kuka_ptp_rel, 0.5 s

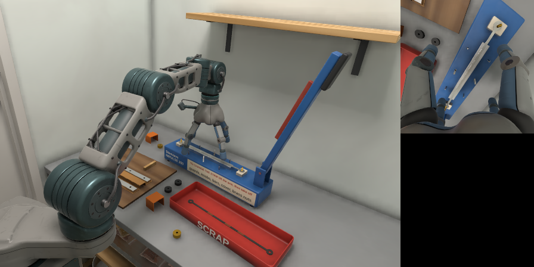R joints 50 -56 43 54 8 82 17, 659 -94 119, 0 -2 -100, 95 -32 0, 160, tips 0 -93 158, 94 0 157, 0 93 158, -94 0 157. Torso joints 585. Base. Camera -69 -572 587, 74 51 -44, 60 -80 6

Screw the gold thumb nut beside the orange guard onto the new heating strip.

PTP_REL {A1 -0.86, A2 -1.73, A3 1.16, A4 -2.29, A5 -0.65, A6 1.13, A7 -3.08}
GRIP(128.3)
SET_thumb({thumb_x 0.0, thumb_y 20.6, thumb_z -0.8})
SET_index({index_x -21.3, index_y 0.0, index_z -0.5})
SET_middle({middle_x 0.0, middle_y -20.4, middle_z 0.2})
SET_ring({ring_x 21.9, ring_y 0.0, ring_z -0.3})
